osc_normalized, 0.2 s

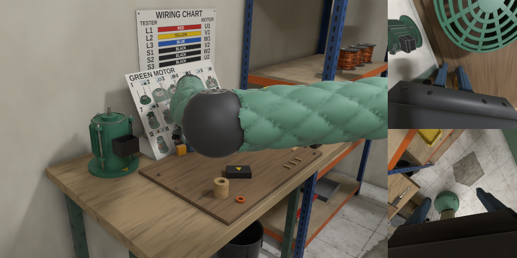R 686 -276 1133, 0 0 -100, 0 -100 0, 110. L 650 685 824, 0 0 -100, -100 -2 0, 23. Base. Camera -301 958 1296, 89 -27 -38, -29 -96 0

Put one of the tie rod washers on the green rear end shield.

[0.000, 0.000, 0.000, 0.000, 0.000, 0.000, -1.00, -0.002, -0.001, -0.001, 0.000, 0.000, 0.000, 0.57, 0.000, 0.000, 0.000]
